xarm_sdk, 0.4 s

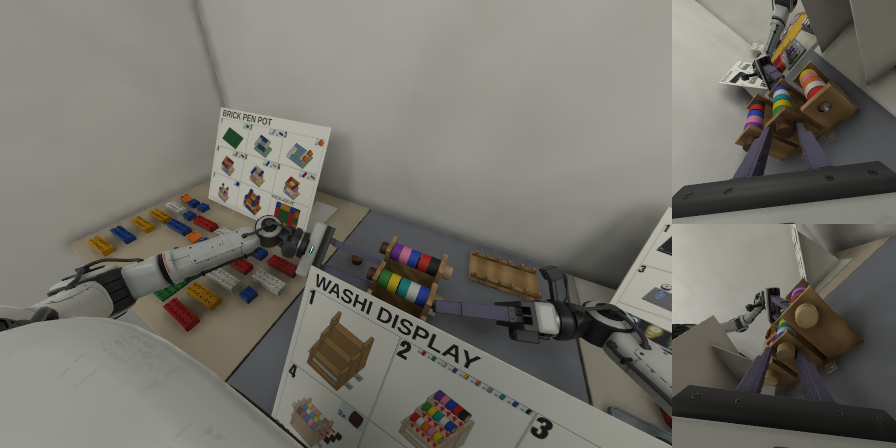R 472 -15 83, -28 94 -19, 56 0 -83, 47. L 482 147 84, 31 -89 -34, -73 0 -68, 47. Base. Camera 144 44 514, 67 39 -63, 51 -86 0
right.set_servo_cartesian([472.1, -15.0, 83.1, -102.7, -31.9, 23.3])
right.set_gripper_position(309)
left.set_servo_cartesian([482.0, 147.2, 83.6, -116.3, -40.5, -142.9])
left.set_gripper_position(311)
base.move(0.0, 0.0, 0.0)

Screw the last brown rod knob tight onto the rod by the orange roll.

right.set_servo_cartesian([478.8, -37.6, 86.8, -104.3, -33.1, 24.1])
left.set_servo_cartesian([477.2, 166.4, 92.8, -115.9, -38.0, -142.7])
